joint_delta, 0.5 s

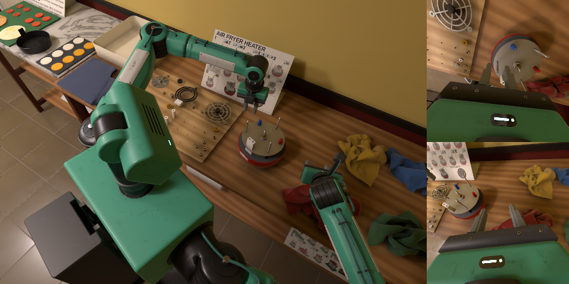R joints 69 69 -69 132 54 -51 40, 567 -215 1101, 69 42 -59, 52 -85 0, 52. L joints 104 32 -102 96 100 -83 88, 608 128 1070, 1 -1 -100, 43 -90 1, 28. Torso joints 676. Base. Camera -10 -323 1887, 40 43 -81, 74 -67 1

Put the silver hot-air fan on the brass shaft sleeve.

R500500500500501500500500 L508662491554484479396510 B500500500
